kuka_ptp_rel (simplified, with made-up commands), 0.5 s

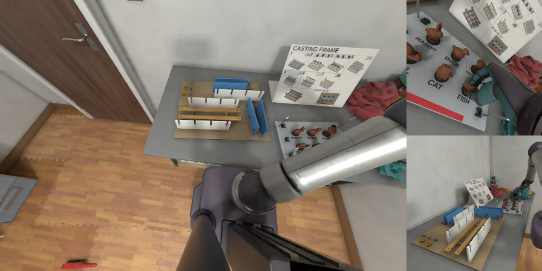R joints 59 46 -16 84 59 58 -112, 349 -463 45, -1 -1 -100, 99 10 -1, 13, tips 15 31 124, 24 59 125, 6 59 125, -10 43 56, -22 42 51. Torso joints 607. Base. Camera 3 160 672, 44 6 -90, 14 -99 0

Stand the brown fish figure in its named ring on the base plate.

GRIP(26.8)
SET_thumb({thumb_x -0.2, thumb_y -6.3, thumb_z 0.2})
SET_index({index_x 0.3, index_y 9.9, index_z 0.3})
SET_middle({middle_x 0.1, middle_y 10.0, middle_z 0.4})
SET_ring({ring_x 0.2, ring_y -1.6, ring_z 5.6})
SET_little({little_x -0.4, little_y -2.0, little_z 4.0})
